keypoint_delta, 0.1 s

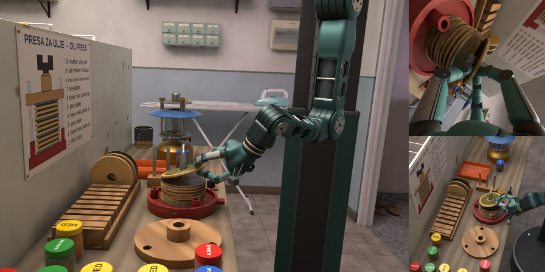R -2 270 936, -86 34 39, -31 -94 14, 6, tips 0 -18 153, 7 4 149, -6 4 152. Base. Camera 374, 1 20 98, 100 -4 0

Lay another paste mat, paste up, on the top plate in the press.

R493497503513528494505522498t500499500i502501500m498501500 B500500500
